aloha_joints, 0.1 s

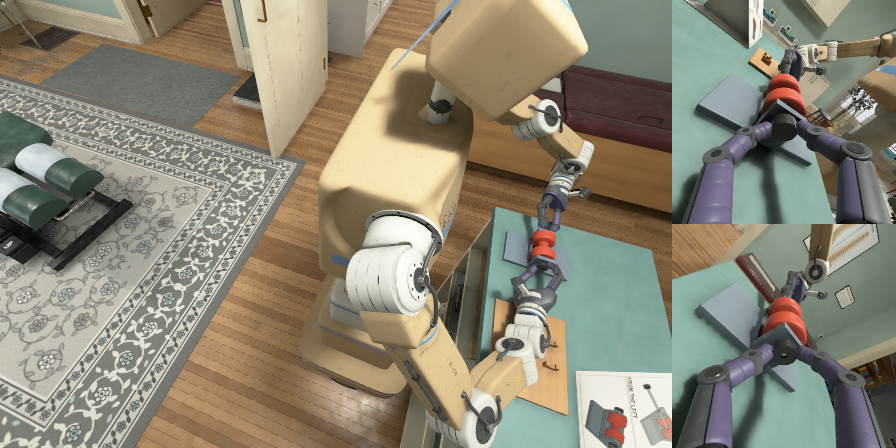R joints 42 22 -78 80 -9 18 77, 403 75 910, 20 97 -13, 60 -1 80, 20, tips 0 -18 145, 0 19 146. L joints 66 26 -112 24 -48 98 137, 409 215 910, -16 -97 -16, -75 2 66, 22, tips 0 20 146, 0 -18 146. Torso joints 533. Base. Camera 21 -482 1656, -19 53 -82, 93 37 2
[1.145, 0.455, -1.951, 0.425, -0.842, 1.719, 2.396, 0.17, 0.000, 0.020, 0.146, 0.000, -0.018, 0.146, 0.728, 0.384, -1.356, 1.401, -0.156, 0.318, 1.346, 0.16, 0.000, -0.018, 0.145, 0.000, 0.019, 0.146, 0.533, 0.000, 0.000, 0.000]

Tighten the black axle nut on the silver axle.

[1.142, 0.569, -1.733, 0.607, -1.063, 1.465, 1.914, 0.05, 0.000, -0.002, 0.136, 0.000, 0.012, 0.131, 0.767, 0.376, -1.316, 1.384, -0.288, 0.320, 1.687, 0.04, 0.000, 0.003, 0.136, 0.000, -0.013, 0.130, 0.532, 0.000, 0.000, 0.000]
